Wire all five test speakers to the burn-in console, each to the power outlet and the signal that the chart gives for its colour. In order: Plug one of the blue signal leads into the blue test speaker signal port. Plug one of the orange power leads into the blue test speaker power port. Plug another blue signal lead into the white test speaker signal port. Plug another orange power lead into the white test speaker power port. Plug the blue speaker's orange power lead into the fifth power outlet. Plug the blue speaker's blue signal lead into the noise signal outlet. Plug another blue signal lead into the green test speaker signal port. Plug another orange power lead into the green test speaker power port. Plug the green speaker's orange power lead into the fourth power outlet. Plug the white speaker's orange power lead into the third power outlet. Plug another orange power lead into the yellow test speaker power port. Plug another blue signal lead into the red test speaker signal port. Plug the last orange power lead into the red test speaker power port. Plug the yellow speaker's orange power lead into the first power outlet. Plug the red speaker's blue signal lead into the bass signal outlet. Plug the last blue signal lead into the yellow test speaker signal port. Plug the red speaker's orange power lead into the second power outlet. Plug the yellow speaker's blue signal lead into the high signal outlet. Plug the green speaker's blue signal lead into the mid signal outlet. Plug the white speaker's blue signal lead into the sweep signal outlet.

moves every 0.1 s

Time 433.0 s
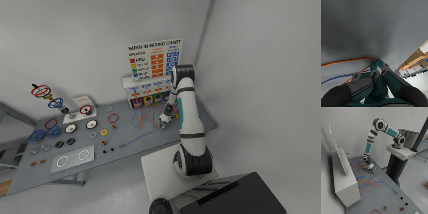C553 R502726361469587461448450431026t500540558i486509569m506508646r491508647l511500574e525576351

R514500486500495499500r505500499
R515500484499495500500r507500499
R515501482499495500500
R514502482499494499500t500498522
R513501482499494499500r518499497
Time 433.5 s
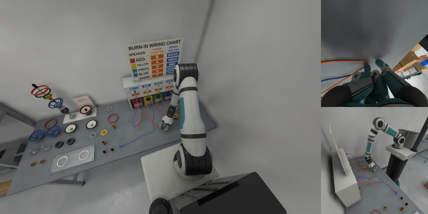C553 R509726356472587459453451427040t500540558i486509569m506508646r467506649l511500574e529574349

R511498484499494499500r520497497
R504490492499494499500r521496497
R495482505499494499500t500497523r513501498
R488476511499491499500
R486474513500489499500t500498522
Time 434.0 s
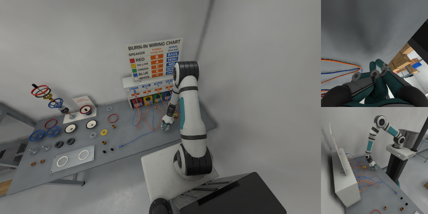C553 R509719355478587455462450422024t500540558i486509570m506508646r492507647l511500574e526570347

R487477511500490500500
R491483508500493500500m499500500
R496491504
hold
R501499499
Rt500497523
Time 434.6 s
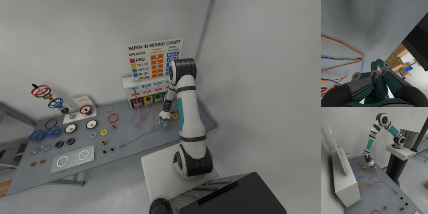C553 R505712359483587454470450418025t500540558i486509569m507509647r493508647l511500574e522566344

Rm500501500r500502500
Rt500498522m504507500r496507501
Rt500498522
Rm505507500r496507500
Rm505507500r495507500
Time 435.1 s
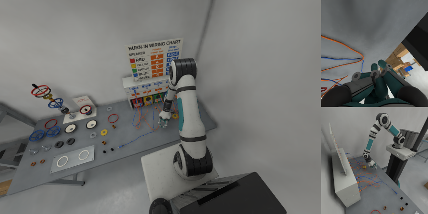C553 R505712359483587454470450419035t500540558i486509569m511515647r489514647l511500574e522566344

Rm505507500r495507500
Rm505507500r495507499
Rt500497523r496506499
hold
Rt500498522
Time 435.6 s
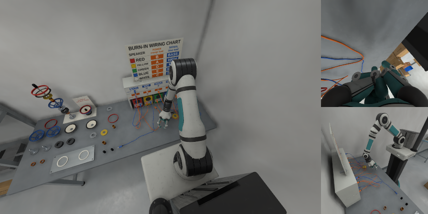C553 R505712359483587454470450419048t500540558i486509570m517523647r483523646l511500574e522566344

hold
hold
R499497503502503497500
R498495508505507493500
R496492514510514488500
R495489519514520484500t500497523
